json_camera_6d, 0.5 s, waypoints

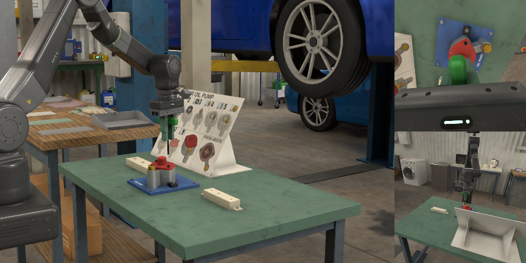R -94 16 1706, 1 98 18, -66 14 -74, 17. Base. Camera 1298, -1 -98 -19
{"arm": {"position": [-0.094, 0.016, 1.706], "rotation": [0.754, 0.112, -0.647, -0.656, 0.142, -0.741], "gripper": 0.017}, "base": [0.000, 0.000, 0.000]}

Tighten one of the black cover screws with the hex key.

{"arm": {"position": [-0.136, 0.010, 1.752], "rotation": [0.994, 0.017, -0.106, -0.107, 0.181, -0.978], "gripper": 0.000}, "base": [0.000, 0.000, 0.000]}
